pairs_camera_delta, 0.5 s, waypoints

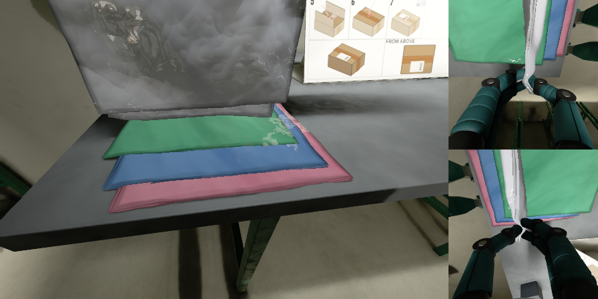R 52 -173 147, 0 75 66, -9 -65 75, 0, tips 0 -10 144, 12 3 145, -12 2 146. L -126 -165 135, 0 76 65, 9 64 -76, 0, tips 0 13 144, 12 0 145, -12 0 146. Base. Head -7 40. Camera 131, 0 -76 -65

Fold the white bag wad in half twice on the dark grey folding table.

R: position x=+1 y=-21 z=-18 rotation rx=+0.6 ry=+0.0 rz=+0.0 thumb thumb_x=+0 thumb_y=+21 thumb_z=-12 index index_x=+0 index_y=-18 index_z=-10 middle middle_x=+0 middle_y=-18 middle_z=-10 | L: position x=+0 y=-21 z=-18 rotation rx=+0.6 ry=-0.2 rz=+0.2 thumb thumb_x=+0 thumb_y=-23 thumb_z=-12 index index_x=+0 index_y=+16 index_z=-9 middle middle_x=+0 middle_y=+20 middle_z=-11 | base forward=+0 left=+0 turn_left=+0.0 | head pan=+0.1 tilt=-0.1
